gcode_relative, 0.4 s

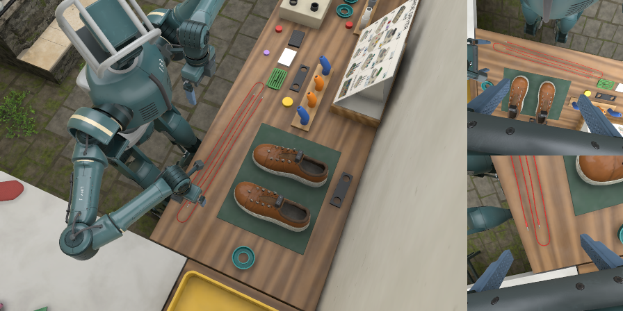R 329 -220 168, -3 10 -99, 100 -3 -3, 110. L 287 27 454, 0 0 -100, 0 100 0, 110. Base. Camera 676 -530 1392, -20 38 -90, 90 43 -2

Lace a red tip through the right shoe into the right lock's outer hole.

T1 G91 G1 X-2.1 Y5.4 Z-4.6 A-4.1 B-1.4 C-3.2 S110.0
